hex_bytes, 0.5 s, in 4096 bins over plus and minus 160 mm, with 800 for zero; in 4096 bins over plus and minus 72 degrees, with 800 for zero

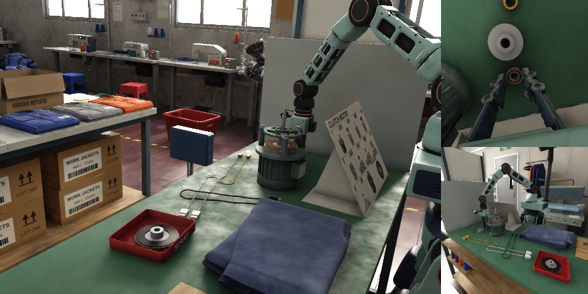R 317 491 1382, 0 100 0, 52 0 86, 32. Base. Camera 520, 1 31 95, 100 -5 0

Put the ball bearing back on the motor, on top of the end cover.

7FA7FE4CF800800800FFF800800800
